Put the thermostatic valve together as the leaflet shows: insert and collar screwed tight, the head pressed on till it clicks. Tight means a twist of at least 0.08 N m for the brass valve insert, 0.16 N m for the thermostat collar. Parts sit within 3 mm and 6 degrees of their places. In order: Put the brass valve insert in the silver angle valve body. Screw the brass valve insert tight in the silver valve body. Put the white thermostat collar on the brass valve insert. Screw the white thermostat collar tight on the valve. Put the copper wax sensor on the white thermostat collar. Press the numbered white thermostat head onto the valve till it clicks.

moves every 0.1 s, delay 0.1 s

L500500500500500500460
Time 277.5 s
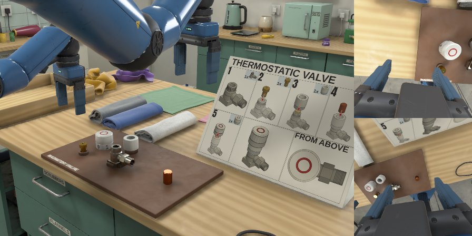C521 R508560480500600500569500427094e479526410 L419597526500600500568500427094e390559455

R503500496502500499500 L502501496500495500460
R508500491506500497500 L505502490500488500460
R517499481509500496500 L510506478500479500500
R526499470511500494500 L517510465500470500465
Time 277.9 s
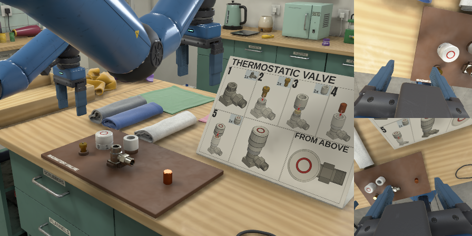C521 R512560476504600508569503427094e479533404 L422599522500600500581500441068e390560451

R533500462510500494500 L521512457500465500500
R538500458507500494500 L522512456500464500500
R540500457504500494500 L517510464500469500500
R539500457502500495500 L511507477500476500500
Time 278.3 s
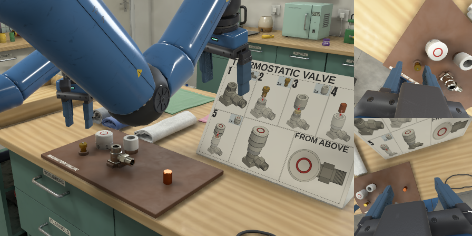C521 R528560458513597520569506428094e483544390 L431603504499600501599501488048e389564439

R537500460500501496500 L506505488499485499500
R534500463499501496500 L502502496499494499500
R527500471500500497500
R518500480500500498500
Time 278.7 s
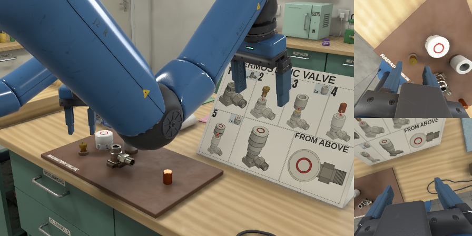C521 R543560443518596521569503428094e487548381 L432605501500600500600500502048e388565437

R509500489
R503500496
hold
hold
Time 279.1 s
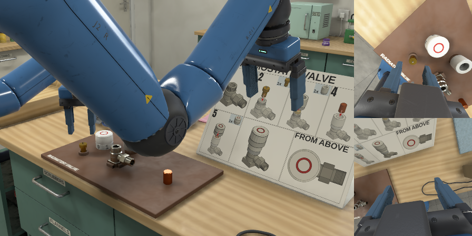C521 R546560440519596521569502428094e488548380 L432605501500600500600500501048e388565437

hold
L500501500
L500508500
L500515500
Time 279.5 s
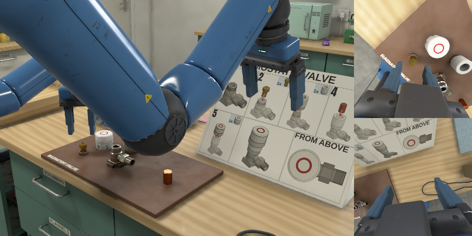C521 R546560440519596521569502428094e488548380 L432606501500600500600500501048e388565437

L500519499
L500518500
L499513500
L499508500
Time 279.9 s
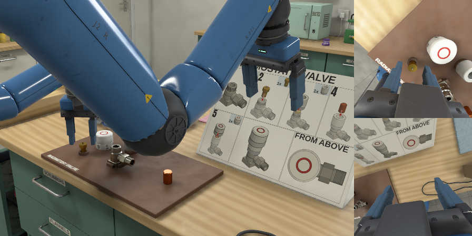C521 R545560440519596520569502428094e488548380 L432614501500600499600500501048e388565436

hold
hold
L500500500501500500460
L500500500500500500460
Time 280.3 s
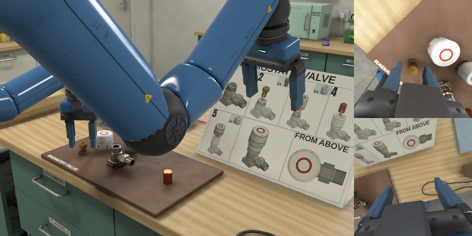C521 R546560440519596521569502428094e488548380 L432615501500600500600500501048e387565435

L500499499500500500460
L500499500
L500500500500500500464
hold
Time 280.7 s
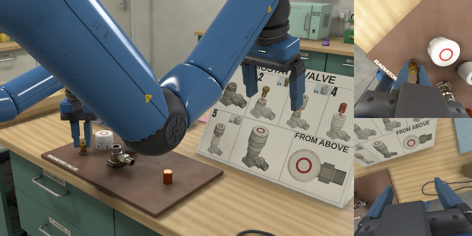C521 R545560440519596521569502428094e488548380 L432615501500600500600500501020e387565435

hold
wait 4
L501492499
L502482498500497500500
L507470496500484500500
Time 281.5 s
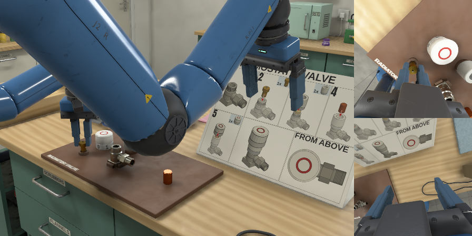C521 R545560440519596520569502428094e488548380 L433611501500600500600500503020e388565435

L512465493500469500500
L518473490500459500500
L522486487499454500500
L524495486499452500500
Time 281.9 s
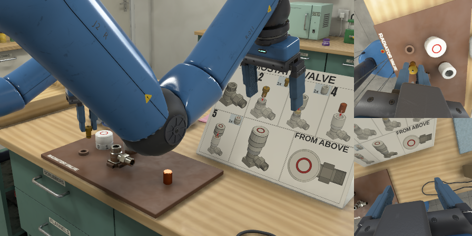C521 R545560440519596521569502428094e488548380 L440600497500600500582500557020e391564437

L524499486500452500500
L523500486500452500500
L523499486500452499500
L522499486500452499500
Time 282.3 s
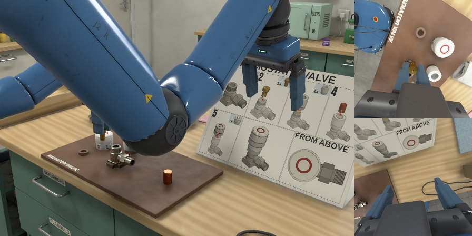C521 R546560440519596520569502428094e488548380 L451600490500600500523500597020e396563437

L519500488500453500500
L514500491500457500500
L509499495500462500500
L504499498500477500500
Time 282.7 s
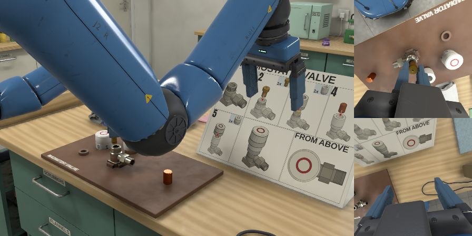C521 R546560440519596521569502428094e488548380 L457600487500600500459500591020e398563437

hold
hold
hold
L500501500
L500503500
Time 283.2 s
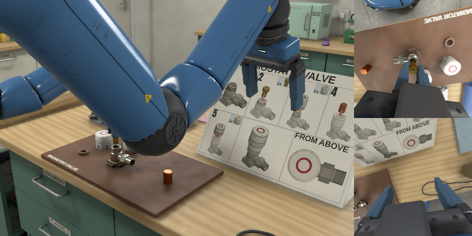C521 R545560440519596521569502428094e488548380 L457600487500600500453500588020e399563437

L499505499
L499505499
L500505500
L500505500
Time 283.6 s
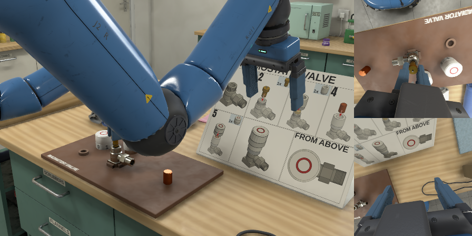C521 R546560440519596521569502428094e488548380 L457602486500600500453500588020e398563437

L500505500
L500505500
L500505500
L500505500
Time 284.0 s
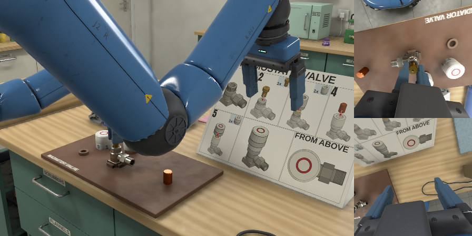C521 R546560440519596521569502428094e488548380 L457604486500600500453500588020e398563436

L500503500
L499501499
hold
L500500500
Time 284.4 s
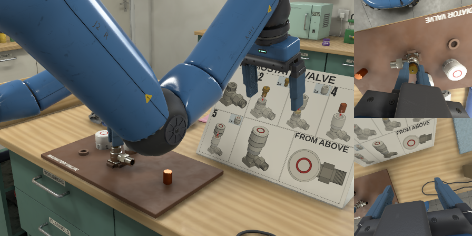C521 R546560440519596521569502428094e488548380 L457606486500600500453500588020e397563436

hold
hold
L500500500
L500502500500503500500
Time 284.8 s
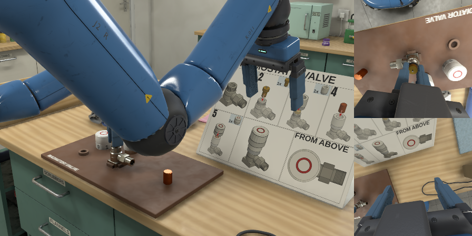C521 R545560440519596521569502428094e488548380 L457606486500600500453500588020e398563436

L500502500500523500500
L500502500500544500500
L500502500500553500500
L500502500500555500500
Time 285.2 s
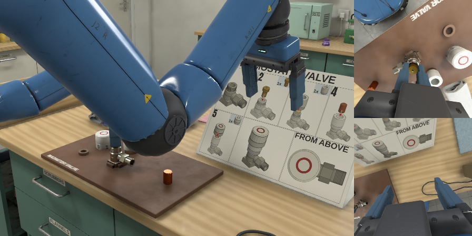C521 R545560440519596521569502428094e488548380 L457606486500600500506500600020e397563436

L500502500500556500500
L500502500500556500500
L500502500500555500500
L500502500500555500500
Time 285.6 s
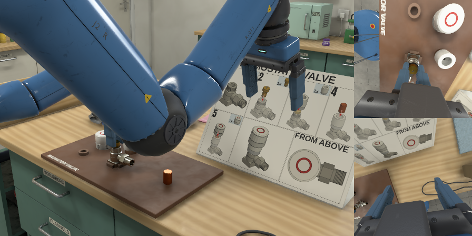C521 R545560440519596521569502428094e488548380 L457606486500600500578499563020e397563436

L500502500500556501500
L500502500500556501500
L500502500500555500500
L500502500500555500500
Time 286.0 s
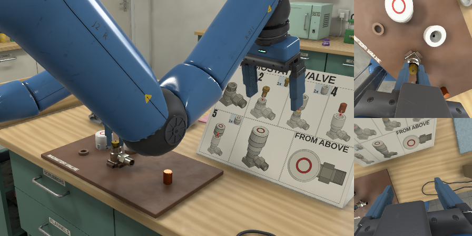C521 R545560440519596521569502428094e488548380 L457606486500600500599500484020e397563436

L500502500500556500500
L500502500500556500500
L500502500500556501500
L501502500500555501500
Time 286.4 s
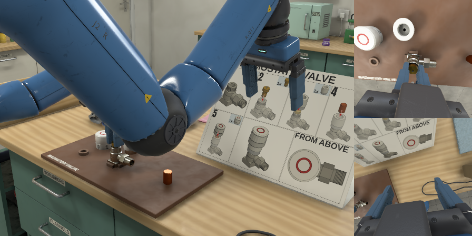C521 R545560440519596521569502428094e488548380 L457606486500600500554500416020e397563436

L500501500500555500500
L500501500500556500500
L500501500500556500500
L500501500500555500500
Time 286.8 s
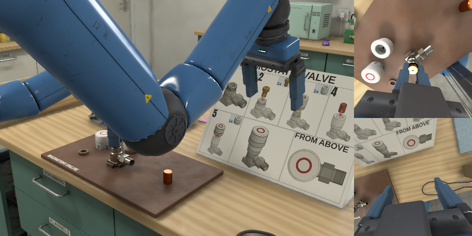C521 R545560440519596521569502428094e488548380 L457606486500600500473500404020e397563436

L500501500500555500500
L501501500500555500500
L501501500500555500500
L500501500500555499500
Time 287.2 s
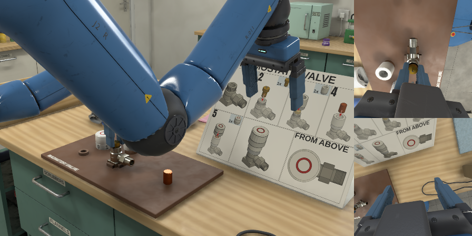C521 R545560440519596521569502428094e488548380 L457606486499600500410499456020e398563436

L500501500500555499500
L500501500500554500500
L500500500500554500500
L500500500500551500515
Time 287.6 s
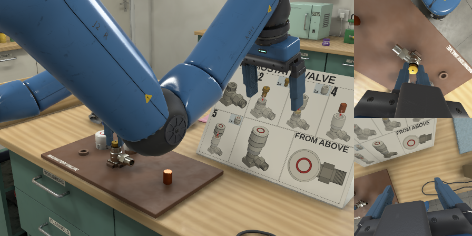C521 R546560440519596521569502428094e488548380 L457606486500600500407500537020e397563436

L500500500500532500512
hold
L500500500500502499500
hold
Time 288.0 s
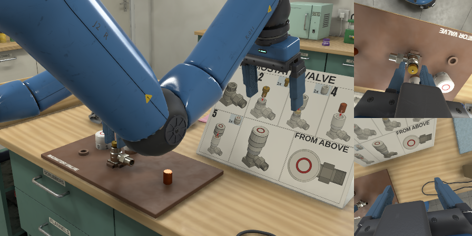C521 R546560440519596521569502428094e488548380 L457606487500600500421500562033e397563436

hold
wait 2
L500500499500476501500
L500500499500453501500
L500500500500446500500
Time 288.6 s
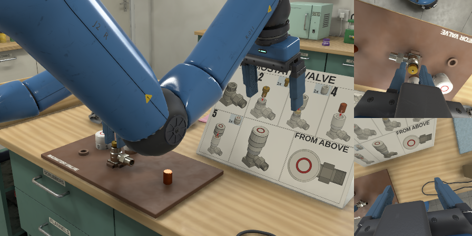C521 R545560440519596521569502428094e488548380 L457607486500600500408500540032e397563436

L500500500500446500500
L500500500500445500500
L500499500500445500500
L500499500500445500500
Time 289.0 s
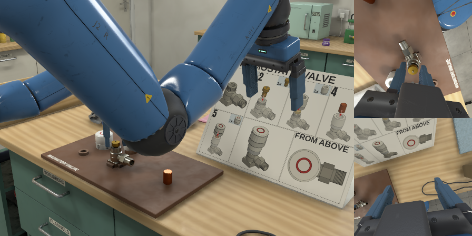C521 R545560440519596521569502428094e488548380 L457607486500600500409500459032e397563436

L500500500500445500500
L500500500500445500500
L499500500500446500500
L499500500500445500500
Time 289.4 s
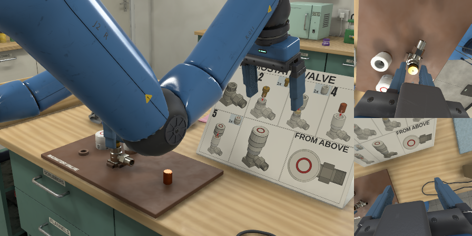C521 R546560440519596521569502428094e488548380 L457607487500600500469500405032e397563436

L500500500500445500500
L500499500500445500500
L500499500500445500500
L500500500500445500500
